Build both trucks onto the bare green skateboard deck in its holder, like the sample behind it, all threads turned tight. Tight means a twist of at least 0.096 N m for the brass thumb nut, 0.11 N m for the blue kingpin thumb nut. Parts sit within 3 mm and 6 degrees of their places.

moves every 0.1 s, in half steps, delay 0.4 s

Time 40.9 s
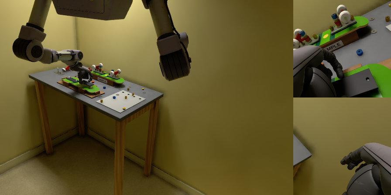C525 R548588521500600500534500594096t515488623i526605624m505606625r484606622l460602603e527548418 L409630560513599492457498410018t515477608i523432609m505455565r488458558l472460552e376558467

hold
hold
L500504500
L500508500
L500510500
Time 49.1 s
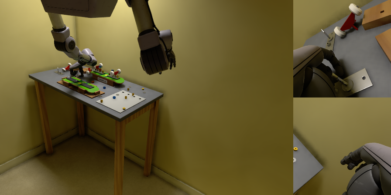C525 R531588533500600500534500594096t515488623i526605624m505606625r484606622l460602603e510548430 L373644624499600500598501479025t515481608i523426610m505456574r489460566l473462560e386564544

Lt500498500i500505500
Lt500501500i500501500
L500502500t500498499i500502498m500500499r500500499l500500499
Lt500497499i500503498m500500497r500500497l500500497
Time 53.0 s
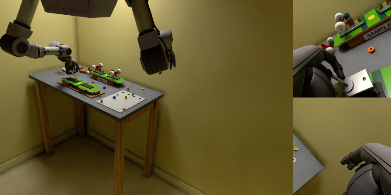C525 R531588533500600500534500594096t515488623i526605624m505606625r484606622l460602603e511548430 L380625583500600501463501407015t515475609i523435610m505455564r488458556l472460551e352558484

hold
L500502500
L500506500498498500500
L500510500
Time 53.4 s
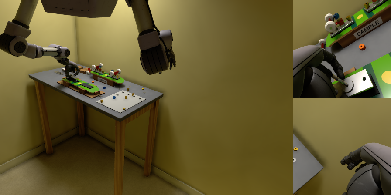C525 R531588533500600500534500594096t515488623i526605624m505606625r484606622l460602603e510548430 L380628581500600501456501410015t515475609i523435610m505455564r488458556l472460551e350557484

L500510500
L500508500
L500508500
L502508500
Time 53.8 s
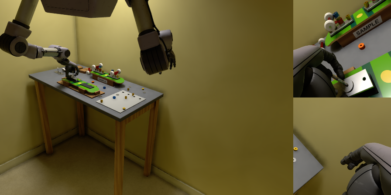C525 R531588533500600500534500594096t515488623i526605624m505606625r484606622l460602603e510548430 L380629581500600500457500410015t515475609i523435610m505455564r488458556l472460551e350558484

L500504500
hold
hold
L500502500
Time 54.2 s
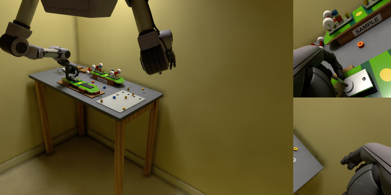C525 R531588533500600500534500594096t515488623i526605624m505606625r484606622l460602603e510548430 L380631581500600500457500410015t515475609i523435610m505455564r488458556l472460551e351558485

L500504500
L500506500t502493497i499507498m500500499r500499500l500499500
L500508500
L500508500
L500508500
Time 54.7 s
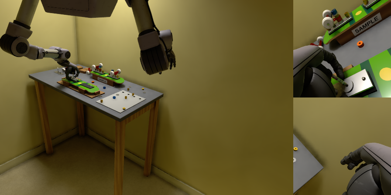C525 R531588533500600500534500594096t515488623i526605624m505606625r484606622l460602603e510548430 L380632581500600500457500410015t515475609i523435610m505455564r488458556l472460551e351558485

L500506500
L500504500
hold
hold
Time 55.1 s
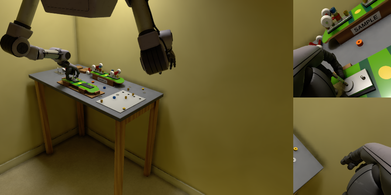C525 R531588533500600500534500594096t515488623i526605624m505606625r484606622l460602603e510548430 L380633581500600500457500410015t516475608i523434611m505455563r488457556l472459551e352558485

L500500500
hold
hold
hold
hold
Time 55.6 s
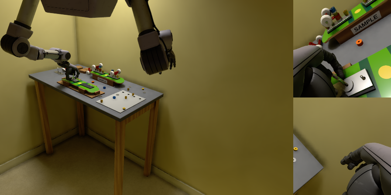C525 R531588533500600500534500594096t515488623i526605624m505606625r484606622l460602603e510548430 L380634581501600500457500410015t516475609i523435610m505455563r488457556l472459551e352559486

hold
Lt501496499i500504499
Lt499500500i500501500
Lt500501500i500499500
hold
Lt500502500i500498500
Lt500504500i500495500m500501504r500502504l500501503
Lt500507500i501492499m500502507r500503506l501502505
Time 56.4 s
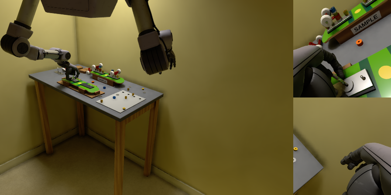C525 R531588533500600500534500594096t515488623i526605624m505606625r484606622l460602603e510548430 L380633581500600500457500410015t515475609i523435610m505455563r488457556l472459551e352559486

Lt500508502i501490499m500502507r500503507l501502506
Lt500506502i501492501m500500506r500501506
Lt500503500m500499504l500501503
Lm500499503
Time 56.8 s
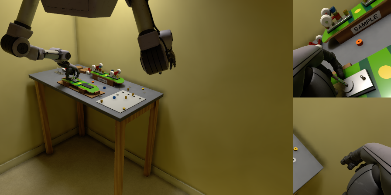C525 R531588533500600500534500594096t515488623i526605624m505606625r484606622l460602603e510548430 L380634581500600500457500410022t515480609i523429610m505457567r488459559l473461554e352559486

Lr500500501
L500484500
L500458500500498500500
L483444518500484500500
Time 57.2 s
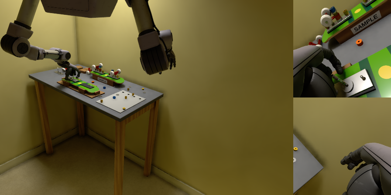C525 R531588533500600500534500594096t515488623i526605624m505606625r484606622l460602603e510548430 L380634581500600500457500410032t515486609i524421611m505457573r489460565l473462559e352559486

L460450546500462500500
L438466572500442500500
L431476582500432500500
L429482583500430502500
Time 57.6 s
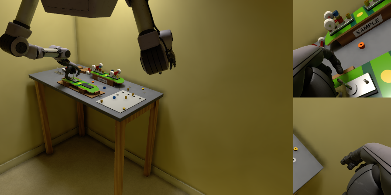C525 R531588533500600500534500594096t515488623i526605624m505606625r484606622l460602603e510548430 L380628581500600500458500409032t515486609i524421611m505457574r489460566l473463559e351558485

L427484583500430502500
L425486585500428502500
L425486585500430502500
L425484587500428502500
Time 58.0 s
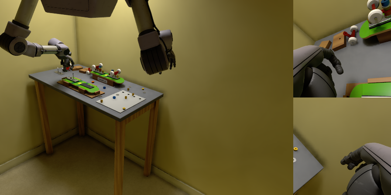C525 R531588533500600500534500594096t515488623i526605624m505606625r484606622l460602603e511548430 L368621595501600500497500400032t515486609i524421611m505457574r489460566l473463559e345558492

L427484585500430502500
L427486585500430502500
L427486583500430502500
L438510570500440502500
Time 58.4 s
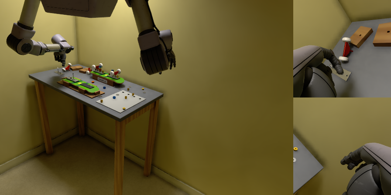C525 R531588533500600500534500594096t515488623i526605624m505606625r484606622l460602603e510548430 L351618615501600500551499414032t515486609i524421611m505457574r489460566l473463559e344562513

L456554550498456502500
L480584524498476500500
L495582507
L498560500
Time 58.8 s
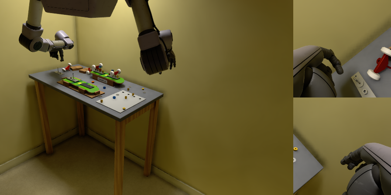C525 R531588533500600500534500594096t515488623i526605624m505606625r484606622l460602603e510548430 L338615629501600501582500442032t515486609i524421611m505457574r489460566l473463559e346562530

L502530498
hold
hold
hold
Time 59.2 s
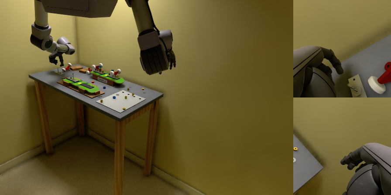C525 R531588533500600500534500594096t515488623i526605624m505606625r484606622l460602603e510548430 L333631634501600500589499455032t515486609i524421611m505457574r489460566l473463559e355562543

L500522500t500500502i500499501
L500540502500500502500
L500546502i500500501
L500540500
L498532500
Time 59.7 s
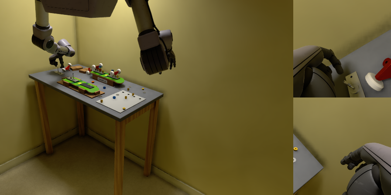C525 R531588533500600500534500594096t515488623i526605624m505606625r484606622l460602603e510548430 L334632634501600500589499455032t515486609i524421611m505457574r489460566l473463559e356562543

L500524500
L502512500
hold
hold
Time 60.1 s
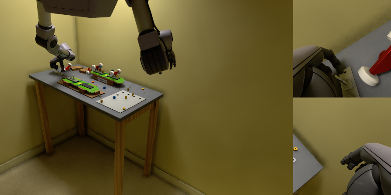C525 R531588533500600500534500594096t515488623i526605624m505606625r484606622l460602603e510548430 L333641634500600500589500455033t515486611i524421612m505457574r489460566l473463559e360562547

L500504498t501499498i500501498
Lt501495497i500505497
L500502498t500495498
Lt500496499i500504499
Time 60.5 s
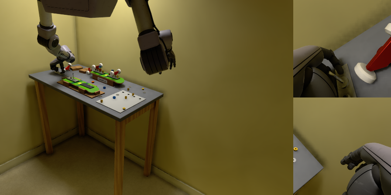C525 R531588533500600500534500594096t515488623i526605624m505606625r484606622l460602603e510548430 L333643635500600500589500455032t515486611i524421612m505457574r489460566l473463559e361562548

Lt500495500i500505500
Li500502500
Lt500497499i500502499
L500504500t500496499i500503499m500500498r500500498l500500498
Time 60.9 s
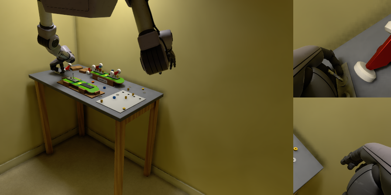C525 R531588533500600500534500594096t515488623i526605624m505606625r484606622l460602603e510548430 L333643634500600500589500455025t516481608i523426609m505457574r489460566l473463559e361562548

Lt500496499i499504499m500500497r500500497
L502502500m500500497r500500497l500500498
Lm500500497r500499498l500499498
Lr500499498
Lm500500498
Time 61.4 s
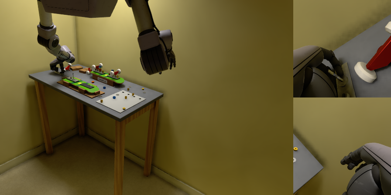C525 R531588533500600500534500594096t515488623i526605624m505606625r484606622l460602603e510548430 L333643634500600500589501455024t515480608i523427609m505456572r489460564l473463557e361561548

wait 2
L500494500
L502484498
L501464492
L501446484t501495499i499506498m500500499r500500499l500500499
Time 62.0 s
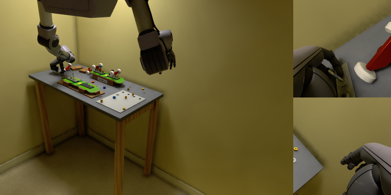C525 R531588533500600500534500594096t515488623i526605624m505606625r484606622l460602603e510548430 L333643634499600500589501455023t515480608i523426609m505456568r489459561l473462556e361561548

L503426468t501494499m500500498r500499498l500499498
L506416453t501493499i499507498m500499498r500499498
L508416449m500499498r500499498l500499498
L506432455t502492498i500508498m500499498r500500498
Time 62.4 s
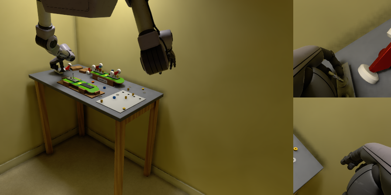C525 R531588533500600500534500594096t515488623i526605624m505606625r484606622l460602603e510548430 L334638633500600500589500455023t515480608i523427609m505456568r489459561l473462556e360562546

L504460474t502491497i499509497m500500498r500499498l500500498
L501486490
L500498500
Lm500500499r500500499l500499499
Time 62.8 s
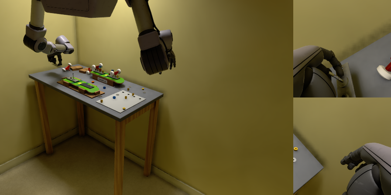C525 R531588533500600500534500594096t515488623i526605624m505606625r484606622l460602603e511548430 L335621623500600501589501455023t515480609i523427610m505455565r488458558l472460553e348563530

hold
B499495500
B496486500
B493474500
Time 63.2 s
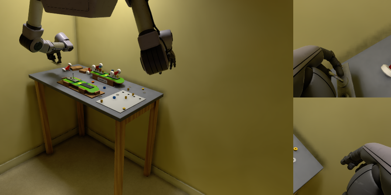C525 R531588533500600500534500594096t515488623i526605624m505606625r484606622l460602603e510548430 L335619622500600500589500455023t515480609i523427610m505456564r488457557l472460551e347562529

B490463500
B488454500
Lt502494499i500507498m500499499 B486446500
Lt502496499i500504498 B484440500
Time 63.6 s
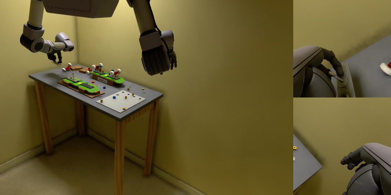C525 R533588531500600500534500594096t515488623i526605624m505606625r484606622l460602603e512548429 L338619620500600500589500455023t515480609i523427610m505456563r488457556l472460551e349562528

Lm500500501r500500501l500501501 B483436500
Lt501496499 B482432500
Lm500501502r500501501 B482431500
B482431500
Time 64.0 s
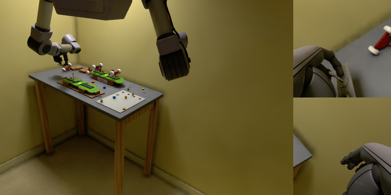C525 R553588518500600500534500594096t515488623i526605624m505606625r484606622l460602603e532548415 L357619607500600500589500455024t516480609i523427610m505455563r488457556l472460551e369562514

B482433500
B483437500
B484442500
B487449500
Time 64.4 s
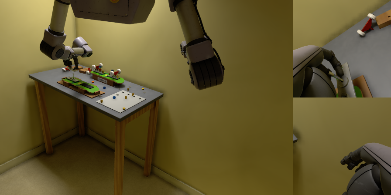C525 R574588504500600500534500594096t515488623i526605624m505606625r484606622l460602603e550548402 L378619592500600500589500455023t516480609i523427609m505456564r488458557l472461552e387562502

B489458500
B491467500
B494477500
B497488500
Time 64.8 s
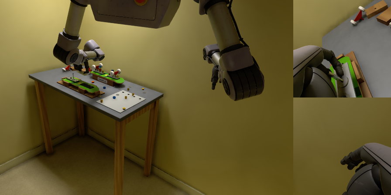C525 R596588488500600500534500594096t515488623i526605624m505606625r484606622l460602603e573548387 L400619577500600500589500455023t516480609i523427609m505456565r488458557l472461552e409562486

hold
hold
hold
hold
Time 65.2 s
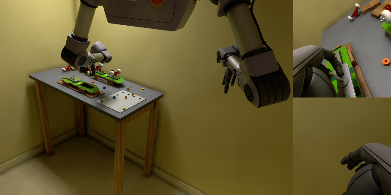C525 R606588481500600500534500594096t515488623i526605624m505606625r484606622l460602603e585548378 L411619570500600500589500455023t516480609i523427609m505456565r488458557l472461552e422562478

hold
L500500498
L500502482498498498500
L501506464498494496500
